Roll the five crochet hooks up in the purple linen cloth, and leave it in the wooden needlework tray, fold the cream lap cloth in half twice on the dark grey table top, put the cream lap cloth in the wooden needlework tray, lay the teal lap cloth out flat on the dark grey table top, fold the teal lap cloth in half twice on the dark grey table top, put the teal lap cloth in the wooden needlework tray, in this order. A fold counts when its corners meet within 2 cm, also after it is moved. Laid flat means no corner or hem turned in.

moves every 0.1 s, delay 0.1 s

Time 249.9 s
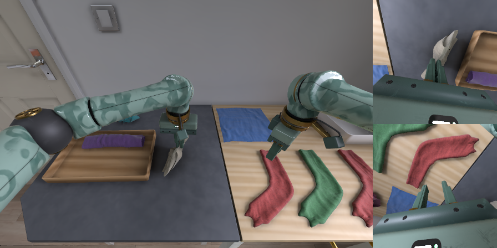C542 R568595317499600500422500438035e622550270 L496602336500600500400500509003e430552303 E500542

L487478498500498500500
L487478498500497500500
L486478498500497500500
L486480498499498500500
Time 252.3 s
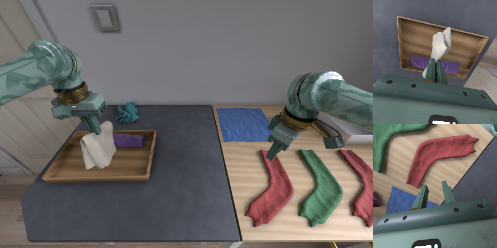C542 R568596317499600500422500438035e622550270 L429585336500600500400500502003e382543280 E500542

L470500499
L472501500
L475502500
L479503499
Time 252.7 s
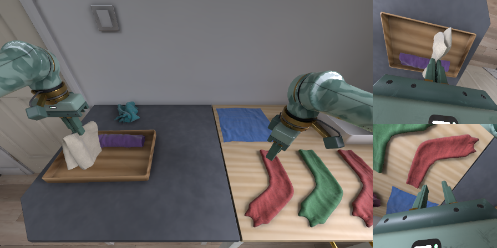C542 R568596317499600500422500438035e622550271 L416585336500600500400500502003e377544275 E500542

L481504499
L482504500
L482504500
L482504499
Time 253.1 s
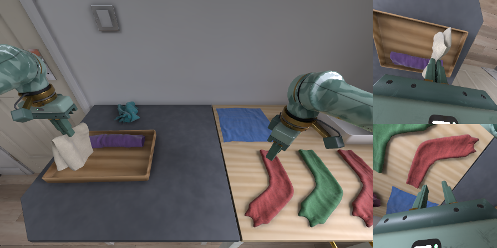C542 R568596317499600500422500438035e622550271 L407587336500600500400500502003e375545271 E500542

L482504499
L483504500
L486504500
L490503499
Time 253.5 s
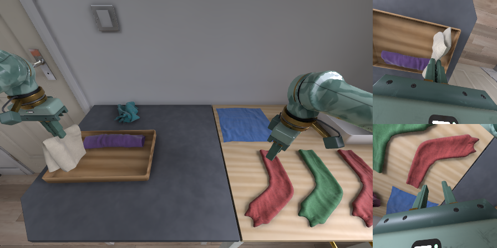C542 R568596317500600500422500438035e622550271 L398589336500600500400500502003e373546268 E500542

L494501499
hold
hold
hold
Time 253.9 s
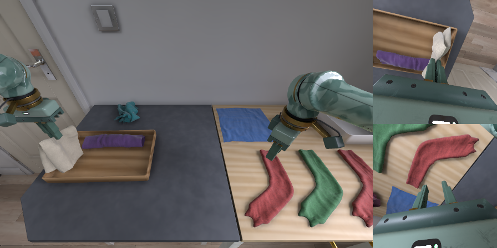C542 R568596317500600500422500438035e622550271 L396590336500600500400500502003e373546268 E500542

hold
hold
L500502500
L499506500
L500510499
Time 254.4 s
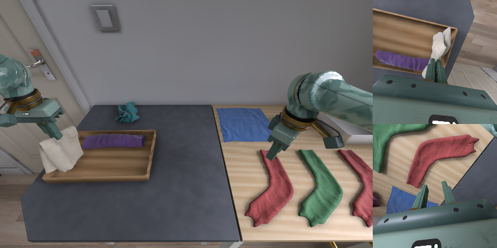C542 R568596317500600500422500438035e622550271 L396591336500600500400500502003e373546268 E500542

L501511499501500501500
L503511499501500503500
L505511499500500505500
L507511499500500505500
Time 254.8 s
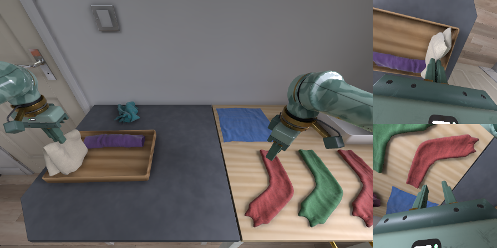C542 R568596317500600500422500438035e622550271 L397596336497600501400497502003e373548267 E500542

L508511500500500505500
L509511500500500506500
L509510499500500506500
L509509499500500505500
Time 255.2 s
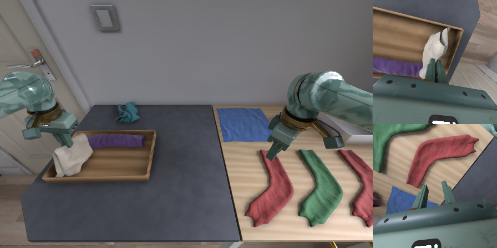C542 R568596317500600500422500438035e622550270 L401601336489599501401489502003e374550270 E500542

L509509499500500505500
L510509500500500506500
L510508500500500506500
L510508499500500506500
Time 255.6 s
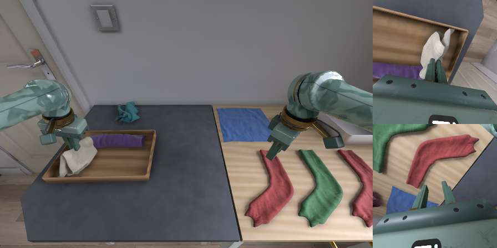C542 R568596317500600500422500438035e622550271 L405605336480598501402480502003e377551273 E500542

L510508499500500506500
L510509499500500505500
L510508500500500505500
L510508500500500505500
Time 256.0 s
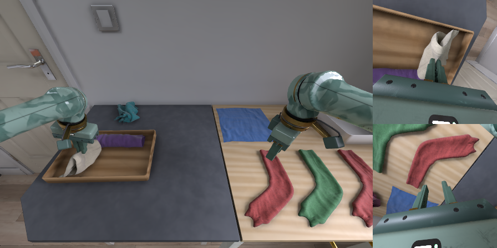C542 R568596317500600500422500438035e622550270 L409609336472596501404472502003e380553276 E500542

L510508500500500506500e509507509
L510508499500500506500
L510508499500500505500
L510507500500500505500
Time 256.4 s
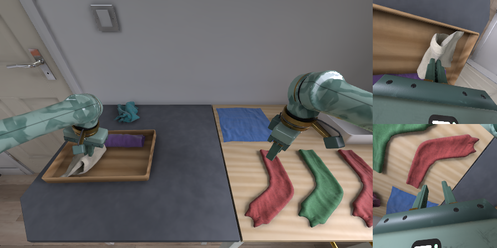C542 R568595317500600500422500438035e622550270 L413612335464593501407464502003e384555280 E500542

L510508500500500505500
L510508500500500505500
L510507499500500505500
L511507499500500505500
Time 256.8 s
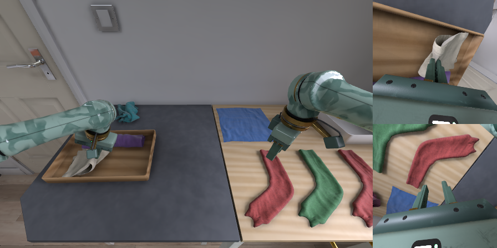C542 R568595317500600500422500438035e622550270 L418616336457590501410457502003e388557284 E500542

L511508499500500504500
L510507500500500503500
L510507500500500503500
L509505500
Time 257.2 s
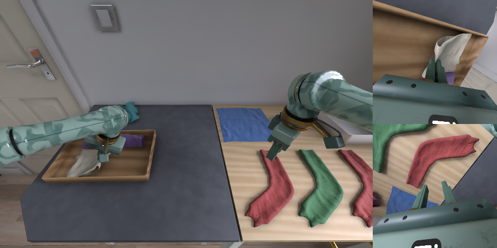C542 R568595317500600500422500438035e622550270 L423620336451587501413451502003e395558289 E500542

L507504499500500501500
L504502499500500501500
hold
hold
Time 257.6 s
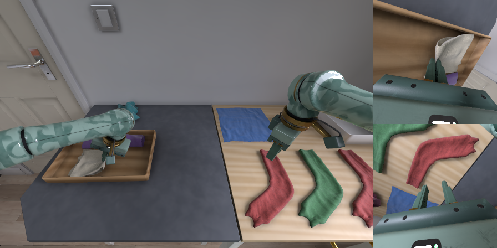C542 R568595317500600500422500438035e622550270 L425621335450587501413450502003e397559290 E500542

hold
L500500500500500497500
L500500500501500495500
L500500499501500493500
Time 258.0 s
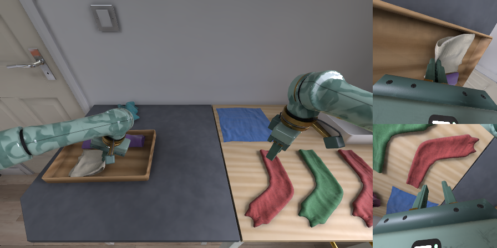C542 R568595317499600500422500438035e622550270 L425621336452588501412452502003e396559289 E500542

L500500499500500491500
L500501499500500490500
L500501500500500489500
L500500500500500489500
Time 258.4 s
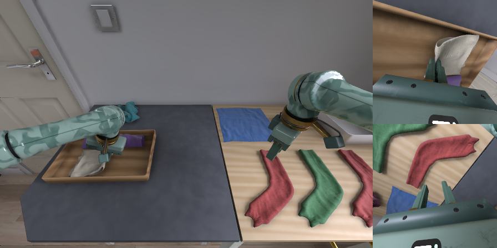C542 R568595317499600500422500438035e622550270 L425621335467594501406467502003e391560285 E500542

L500500500500500490500
L500500499500500492500
L500500499500500494500
hold
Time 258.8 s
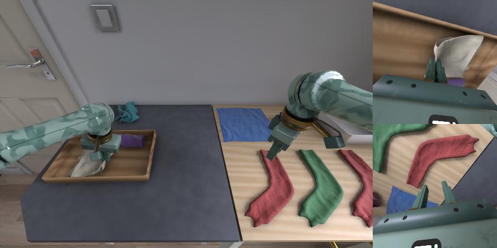C542 R568595317499600500422500438035e622550270 L425622335478597501403478502003e388561282 E500542

hold
L500500500500500500512
hold
hold
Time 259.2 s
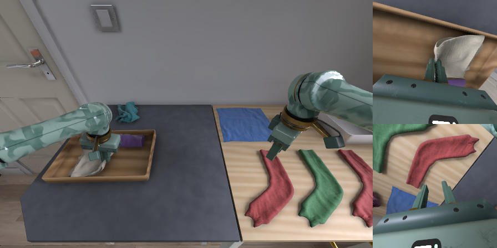C542 R568595317500600500422500438035e622550270 L425622336479598501402479502015e387561282 E500542

hold
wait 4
L501499499500500497500
L503499499500500493500
L506499499500500491500
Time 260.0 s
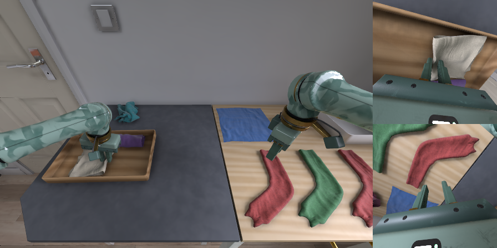C542 R568595317499600500422500438035e622550270 L425622335481598500402481502015e387561281 E500542

L507499499500500490500
L509498500500500491500
L509498499500500494500
L510498499500500496500
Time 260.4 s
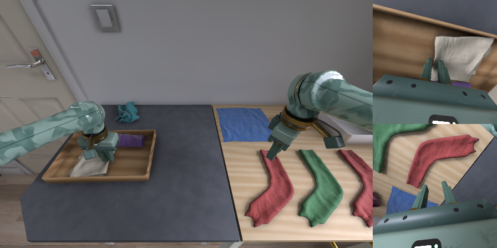C542 R568595317500600500422500438035e622550270 L428621335494600500400494502015e385562279 E500542

L509496499500500497500
L506491500500500498500
L503486500
L499483500500501499500
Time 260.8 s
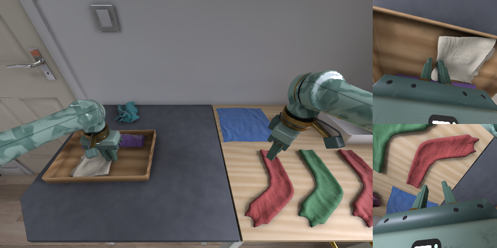C542 R568595317500600500422500438035e622550270 L432619335499600500400499502015e385562279 E500542

L495483500500502499500
L487487500500503500500
L480490501500505500500
L474493501500507500500
